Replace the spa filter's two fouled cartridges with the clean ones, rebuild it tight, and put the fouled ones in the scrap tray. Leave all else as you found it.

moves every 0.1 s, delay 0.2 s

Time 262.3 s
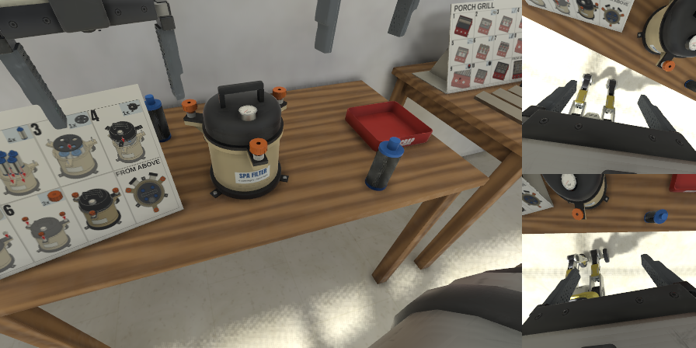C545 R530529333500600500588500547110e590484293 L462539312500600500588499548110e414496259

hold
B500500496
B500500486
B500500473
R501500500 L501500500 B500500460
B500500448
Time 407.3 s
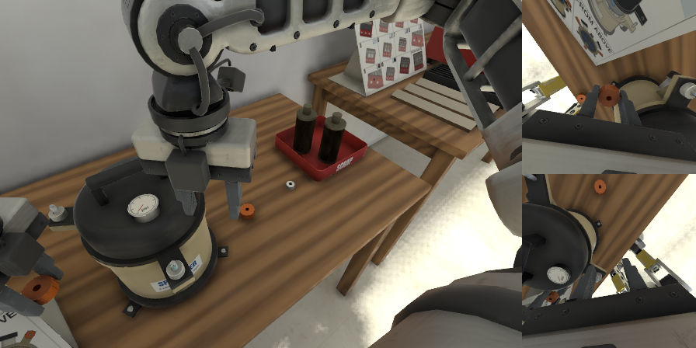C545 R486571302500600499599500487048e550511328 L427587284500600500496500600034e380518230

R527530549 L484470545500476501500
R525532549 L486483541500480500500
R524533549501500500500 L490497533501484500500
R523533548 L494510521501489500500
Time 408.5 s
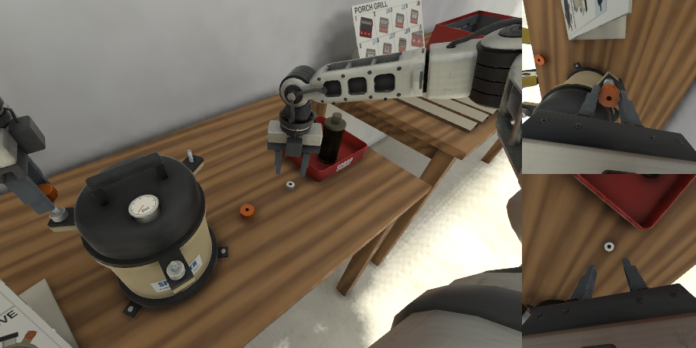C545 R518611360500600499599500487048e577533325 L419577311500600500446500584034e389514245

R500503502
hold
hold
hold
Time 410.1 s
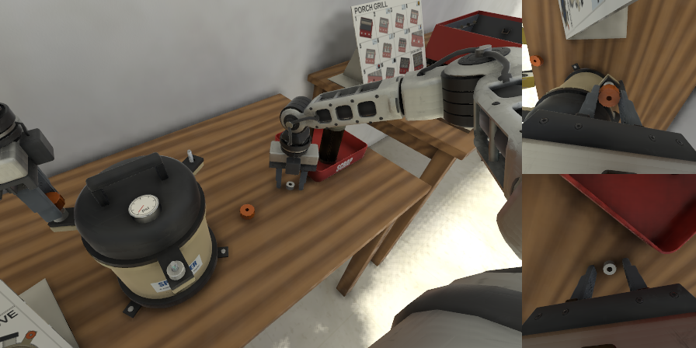C545 R519628364500600500599500487048e572541327 L419581311500600500447500585034e389516246

R500500500500500500460
R500500500500500500464
hold
R499498500
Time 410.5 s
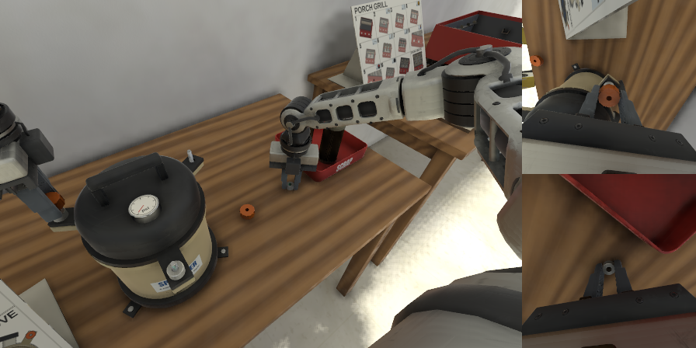C545 R519628364500600500599500487020e572541327 L419581311500600500447500585034e389516246

R496488499
R490476497
R478464492e495482503
R468456488500499500500
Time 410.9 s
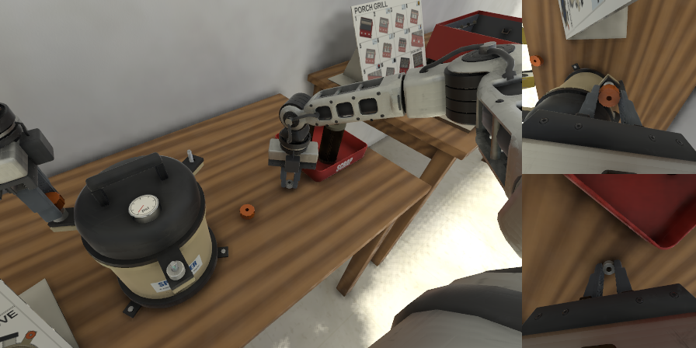C545 R518625363500600500599500487020e572540327 L419581311500600500447500585034e389516246

R462452486500498499500
R460452485500497499500
R459452485499497500500
R459452485499498500500
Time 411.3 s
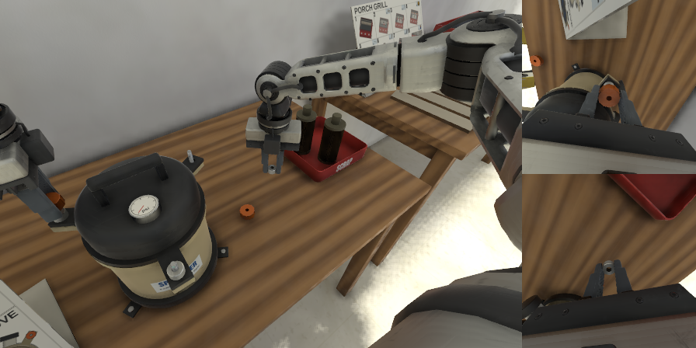C545 R506609359500600501599500488020e568532328 L419582311500600500447500585034e389516246

R458453484500498500500
R457455484500497500500e466477501
R456458484
R457464484500498500500
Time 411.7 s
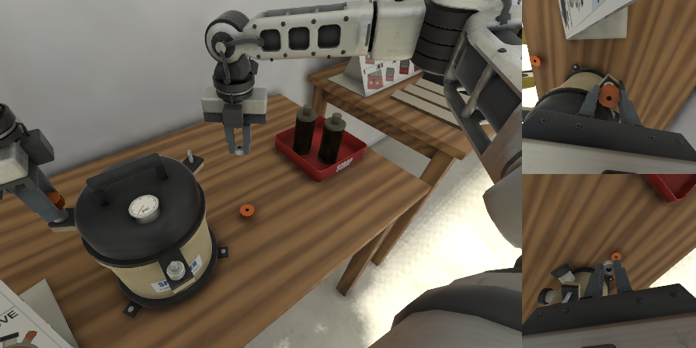C545 R486586352500600501600500493020e556524330 L419582311500600500447500585034e389516246

R462479486500498501500
R470494489
R481509493
R490516497500500500500
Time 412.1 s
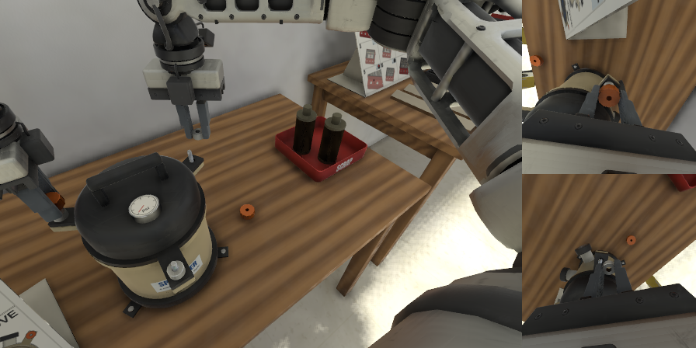C545 R469573345500600500600500496020e541517330 L419581311500600500447500585034e389516246

R496513499
hold
hold
hold
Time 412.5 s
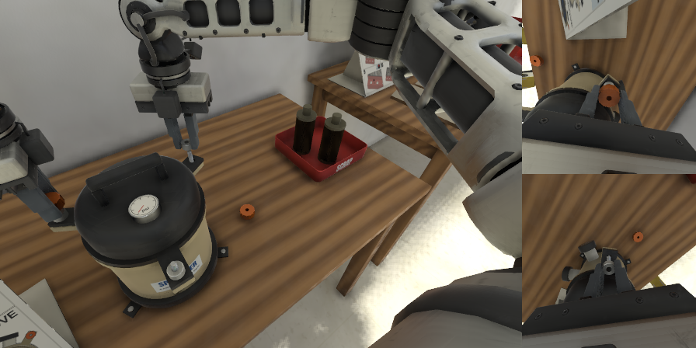C545 R465578344500600500600500496020e536519329 L419581311500600500447500585034e389516246

R501506502
R501513502
R501516501
R500515500
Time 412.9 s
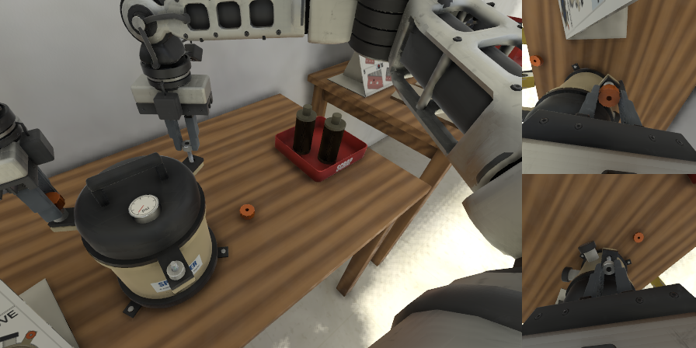C545 R465578344500600500600500496020e536520330 L419581311500600500447500585034e389516246

R500514500
R500512501
R500508501
hold
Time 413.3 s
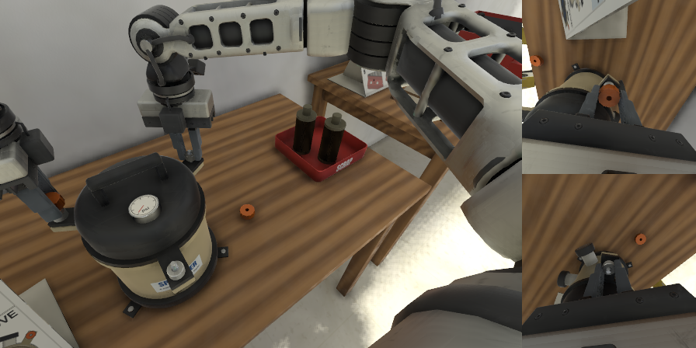C545 R465585344500600500600500496020e536523330 L419581311500600500447500585034e389516246

R500501500
hold
R500501500500500500528
hold
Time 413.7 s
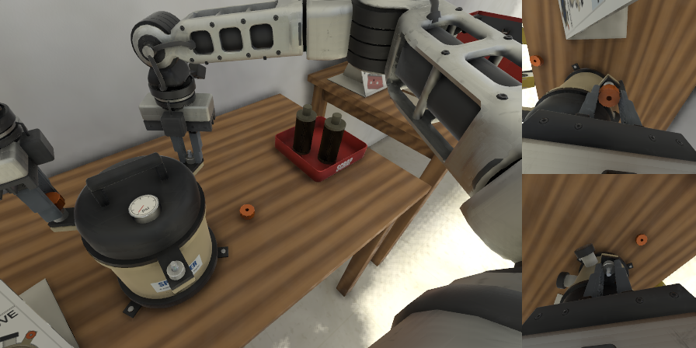C545 R465586344500600500600500496020e535524330 L419581311500600500447500585034e389516246

hold
hold
R500498500 L500502500500504500500
R500487500 L500503500500524500500
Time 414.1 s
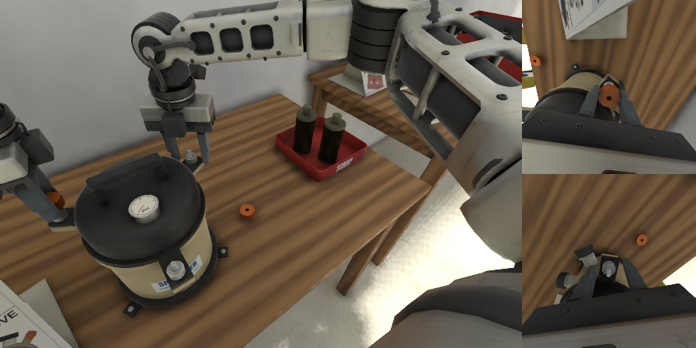C545 R465587344500600500600500496048e536524330 L419581311500600500447500585034e389516246

R501475500 L500503500500547500500
R506472501 L500503500500559500500e499505500
R514476501e513485499 L500503500500561500500
R523485501 L500503500500561500500
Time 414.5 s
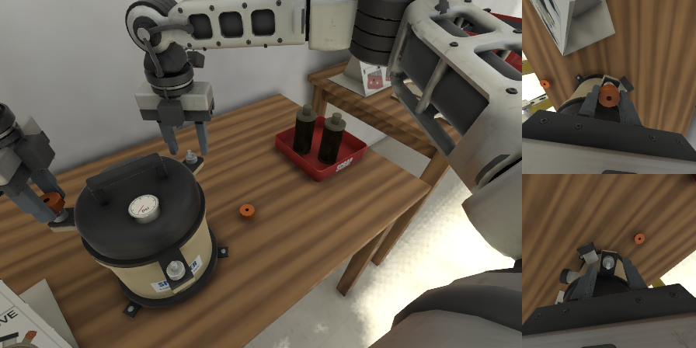C545 R466580344500600500600500496048e536521330 L419581311500600500489500599034e388517246

R529496500 L500503500500562500500
R534514498500497500500 L500503500500562500500e498506499
R535530497500494500500 L500503500500561500500
R531545496499492499500 L500503500500561500500
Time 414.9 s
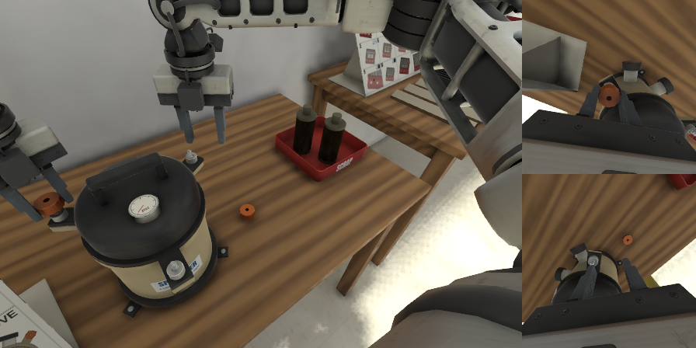C545 R474574344500600501600500496048e545517330 L419581311500600500562500578034e388519246

R525554495499492499500 L500503500499562500500e500504501
R519559496500492500500 L500503500499562500500
R514558497500493500500 L500503500500561500500
R508549498500495500500 L500503500500561500500e499505500
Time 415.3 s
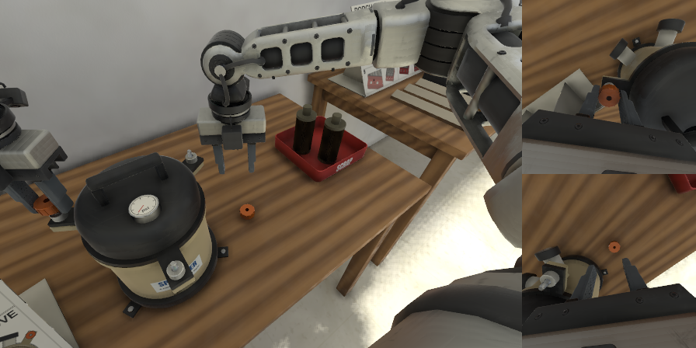C545 R488595342500600500600500508048e557525330 L419581311500600500599500490034e388521246

R504536499 L500503500499562500500
R501519499 L500503500499562500500e500502500
R500506500 L500503500500562500500
L500503500500561500500
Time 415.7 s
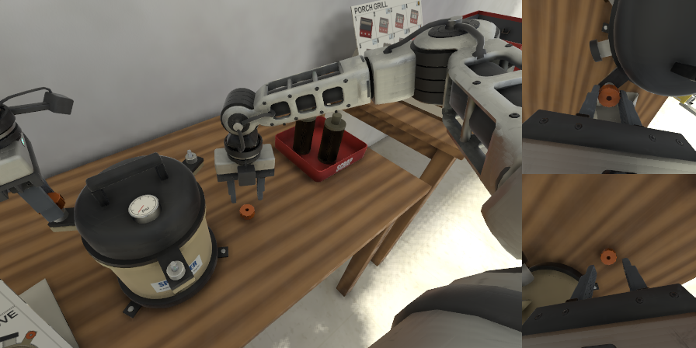C545 R492614341500600500599500514048e559534330 L419582311500600500554500416034e387523246

L500503500499561500500e500504501
L500503500499562500500
L500503500500562500500
L500503500500561500500e500504501
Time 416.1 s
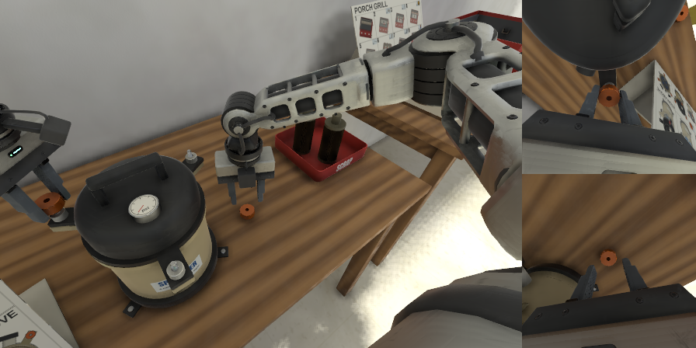C545 R492614341500600500599500514048e559535330 L419582311500600500469501405034e387524246

L500503500499561500500
L500503500500562500500e500501500
L500503500500558500500
L500503500500537500500
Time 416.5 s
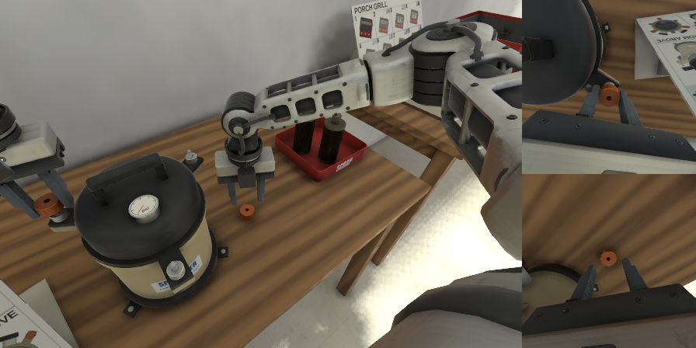C545 R492614341500600500599500514048e559535330 L419582311500600500406500465034e387526246

L500503500500514500500
hold
hold
L500503500500500500514
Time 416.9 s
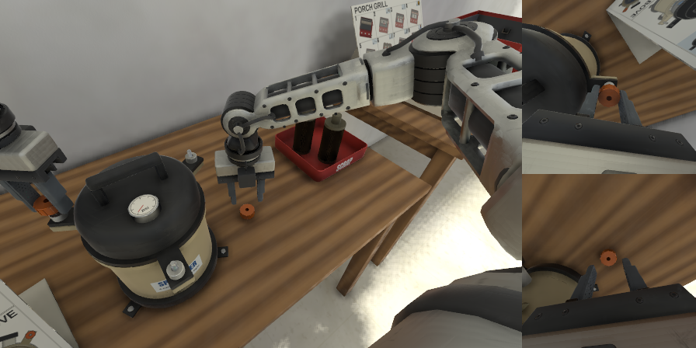C545 R492614341500600500599500514048e559535330 L419581311500600500400500507034e387526246

hold
hold
hold
R500506500 L500499500500487500500
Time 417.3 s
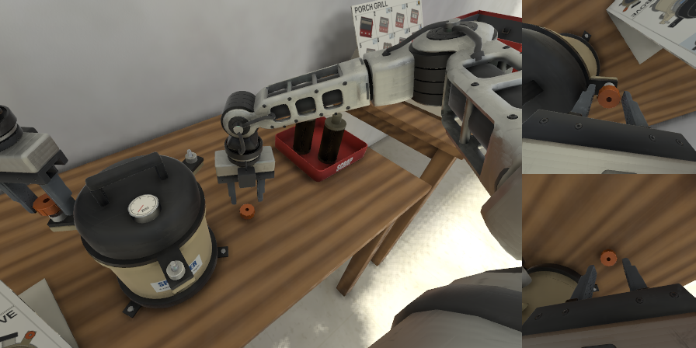C545 R492614341500600500599500514048e559535330 L419582311500600500400500507048e387526246

R500516500e494503501 L500499500500463500500
R500524499e493508501 L500500500500446500500e501497502
R499526500 L500500500500441500500
R500523500 L500499500500440500500e501494501
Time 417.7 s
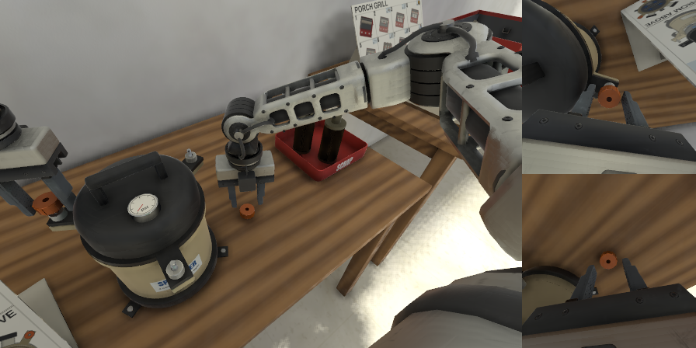C545 R492618341500600500599500514048e558535330 L419581311500600500404500473048e387525246

R500518500 L500501500500439500500
R499510500 L500499500500439501500
L500500500500440500500e501497501
L500500500500440500500
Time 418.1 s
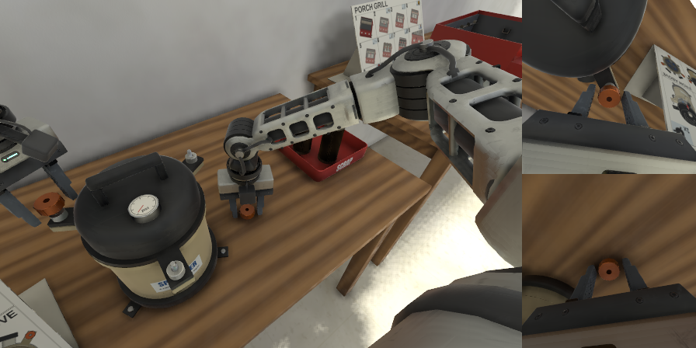C545 R491627341500600500599500514048e556540330 L419582311500600501461501408048e387524246

L500500500500439500500
L500499500500439500500e501496501
L500500500500439500500
L500499500500439500500e501494500
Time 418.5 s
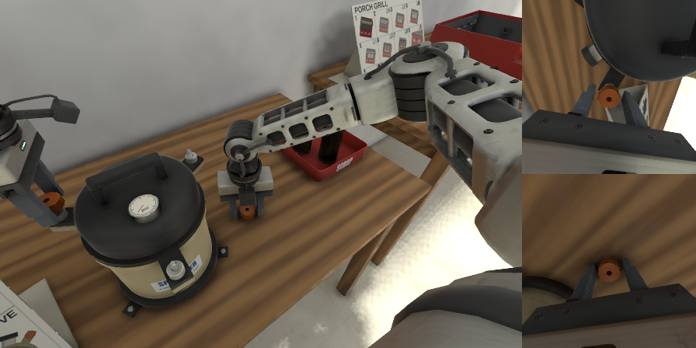C545 R491628341500600500599500514048e555541330 L419582311500600500547500412048e387524246

L500500500500440500500
L500500500500440500500
L500500500500439500500e501496500
L500500500500439500500
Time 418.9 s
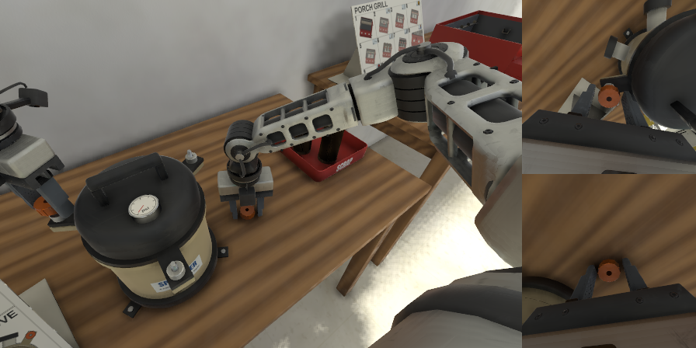C545 R491628341500600500599500514048e555541330 L419582311500600500598500481048e388522246

L500499500500440500500
L500500500500440500500e501494500
L500500500500439500500
L500500500500439500500
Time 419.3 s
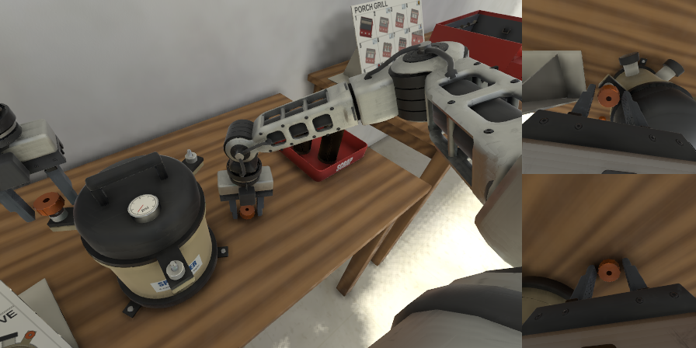C545 R491627341500600500599500514048e555541330 L419582311500600500577500564048e388520246

L500500500500440500500e501494499
L500500500500440501500
L500499500500439501500
L500500500500452500500
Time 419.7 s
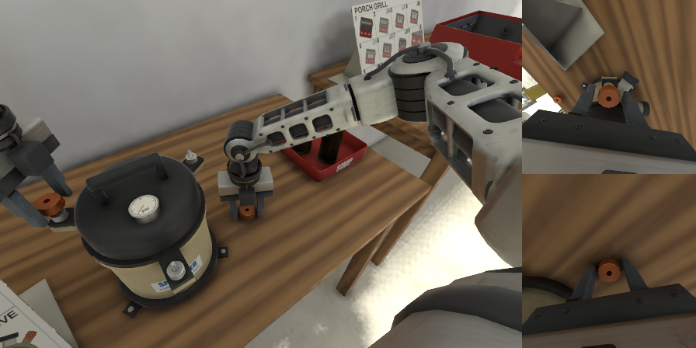C545 R491628341500600500599500514048e555541330 L419582311500600500498500600048e388518246

L499500500500476500500
hold
L500500500
hold
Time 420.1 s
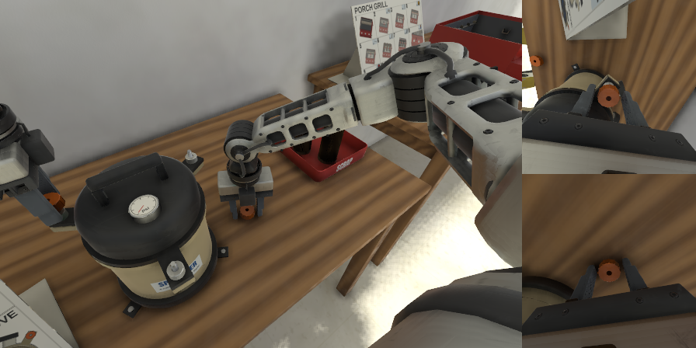C545 R491628341500600500599500514048e555541330 L419582311500600500446500584048e389517246

R501500500500500500460 L500500500500501500460
R501500500500500500460 L500500500500500500460
R500500500500500500466 L500500500500500500460
L500500500501500500490
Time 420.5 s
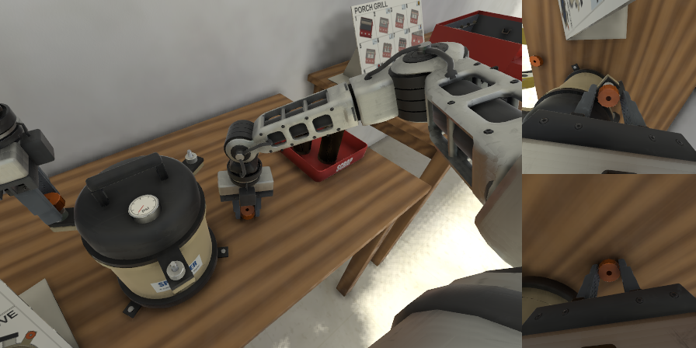C545 R492628341500600500599500514034e555541330 L419582311500600500447500584035e389517246

R499492500500498500500 L500500500501513500490e500498499
R499476500500494500500 L500500500500537500490
R498459500500489500500 L500500500500554500500
R494447500500483500500 L500500500500560500500e499503500
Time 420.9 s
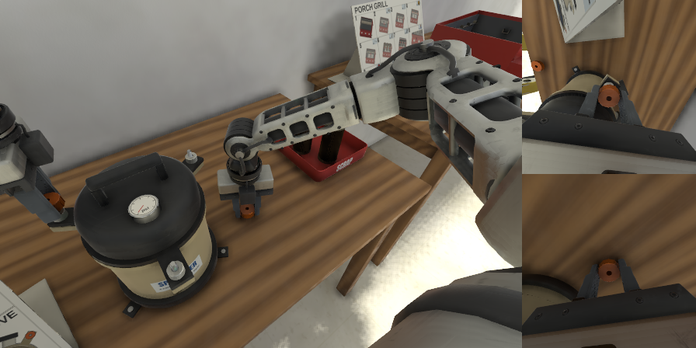C545 R491625341500600500599500516034e556540330 L419582311500600500459500591035e389516246

R489441501500479500500 L501500500500561500500
R485440501500478499500 L501500500500561500500
R479441501500478499500 L501500500500561500500
R475443503499478500500e479474499 L501500500500561500500e499503500
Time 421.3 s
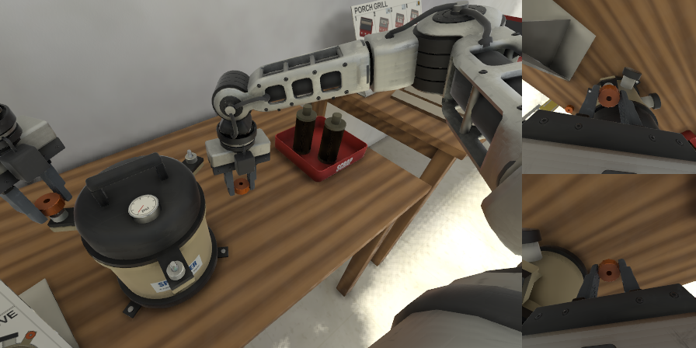C545 R488602341499600501591500541034e558531330 L419582311500600500544500590035e388518246

R471448503499478500500 L501500500499561500500
R468455504500479500500 L501500500499560500500
R468468504501483500500 L501500500499560500500e500504501
R471485504500487500500 L501500500499561500500
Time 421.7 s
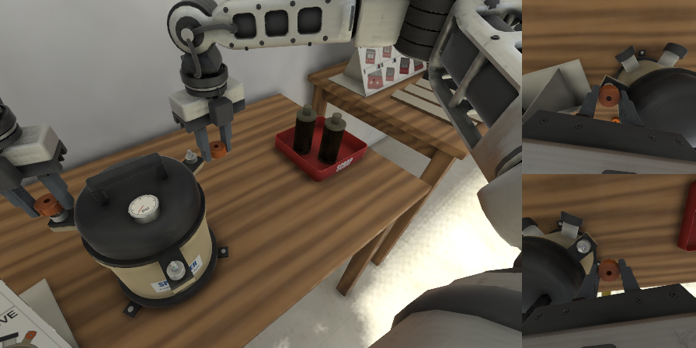C545 R477579342500600500573500568034e550520330 L419582311500600501597500522035e388520246

R478501503500491500500 L501500500499561500500e500501500
R487513502500494500500 L501501500499561500500
R495514501500496501500 L501501500499561500500
R498508501 L501501500499561500500e500505501
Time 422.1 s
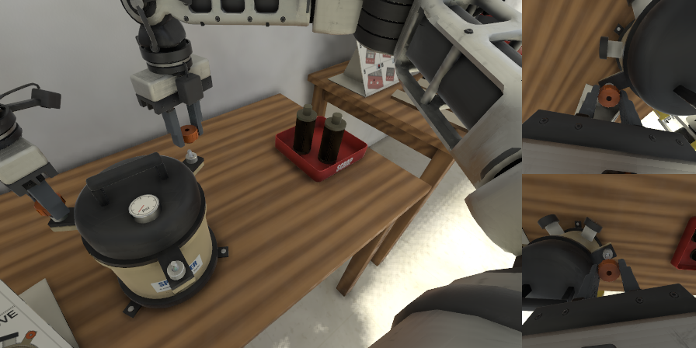C545 R466574344500600500560500580034e537518329 L419582311500600501579500438035e388522246

R500502501 L501501500500561500500
L501501500500560500500e500501500
L501501500499560500500
L501501500499561500500
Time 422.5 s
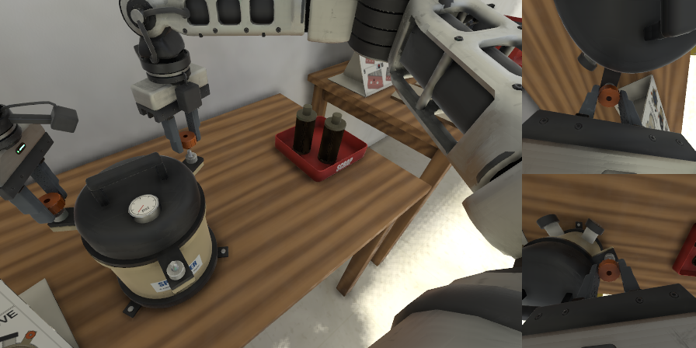C545 R465577344500600500558500582034e536520330 L419582311500600501501501400035e387524246

L501501500500561500500e500503501
L501501500500561500500
L501501500499561500500
L501501500500561500500e500501500
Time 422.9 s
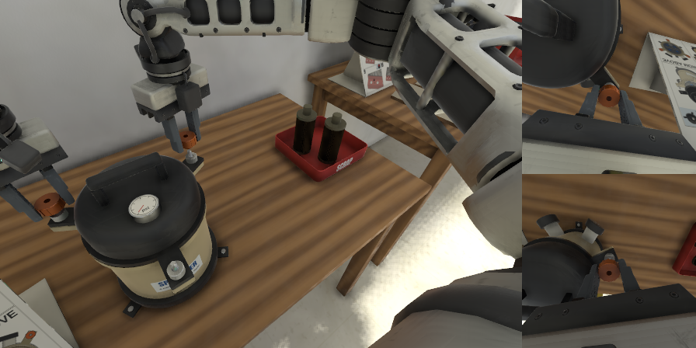C545 R465577344500600500558500581034e536520330 L419582311500600501423501436035e387525246

L501501500500547500500
L501501500500523500500
L501501500500507500500
hold
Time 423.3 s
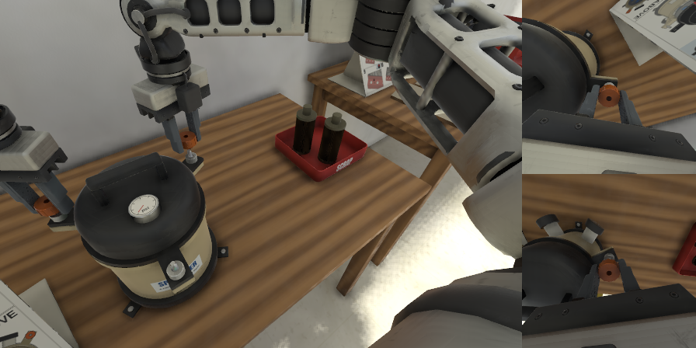C545 R465577344500600500558500581034e536520330 L419582311500600500400500506035e387526246

hold
L501501500500499500513
hold
hold
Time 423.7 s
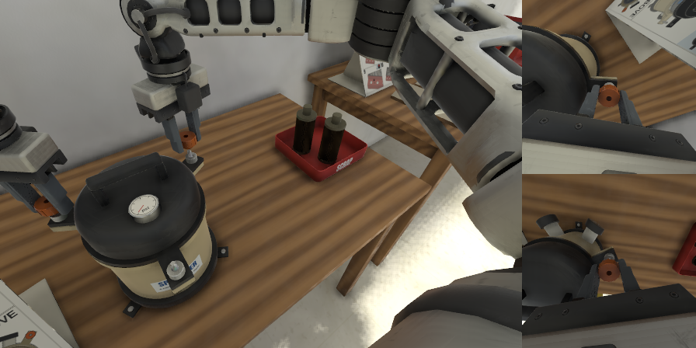C545 R465577344500600500558500581034e536520330 L419582311500600500400500509037e387526246

hold
R500503500 L499500500500487500500
R499508500 L499500500500463500500
R499512500 L500500500500445500500e500496499
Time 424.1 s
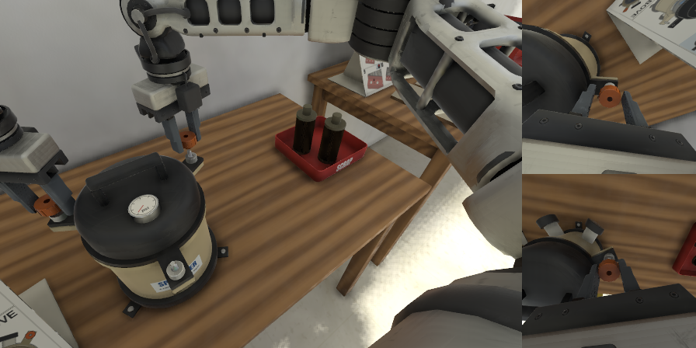C545 R465577344500600500558500581034e536520330 L419582311500600500400500508048e387526246

R500512499 L500500500500440500500
R501508499 L500499500500440500500
R500504500501500500500 L500499500500439500500
L500500500500439500500e501496501
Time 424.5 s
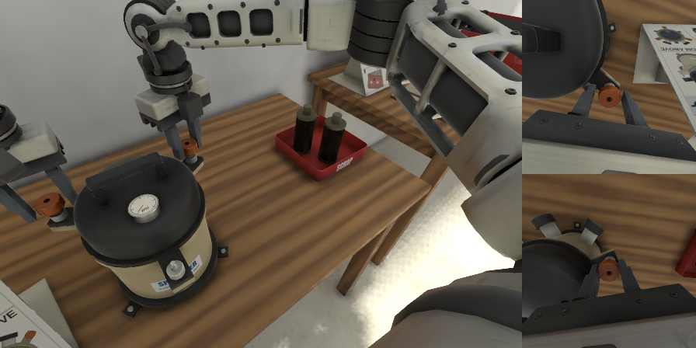C545 R465581344500600500558500581034e536522330 L419582311500600501425501434048e387525246

L500501500499440500500
L500500500499440500500
L500500500500439500500e501496501
L500500500500439501500
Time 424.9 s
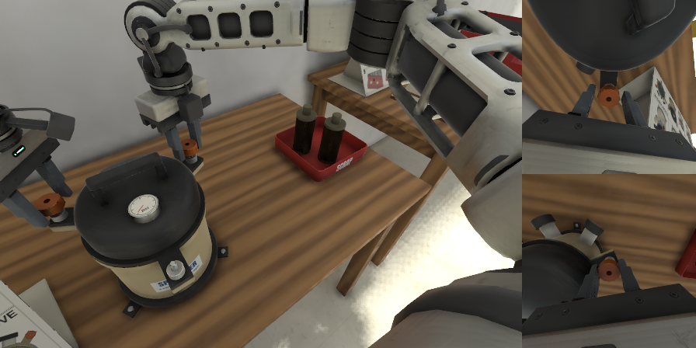C545 R465581344500600500558500582034e535522330 L419582311500600500504500400048e387524246

L500500500500439500500
L500500501500440500500e501495500
L500500501500440500500
L500500500500439500500
